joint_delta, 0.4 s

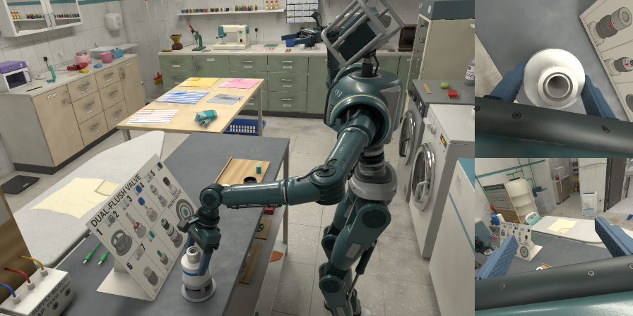R joints 41 67 30 135 -84 74 22, 339 -267 572, 83 55 -7, 55 -84 3, 110. L joints 54 76 -61 74 -114 66 51, 479 627 108, 25 30 -92, 76 -65 0, 74. Torso joints 478. Base. Camera 125 1288 817, 26 -85 -46, -96 -27 -6

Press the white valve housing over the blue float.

R499499502500501502499500 L506502504504503514496490 B500500500
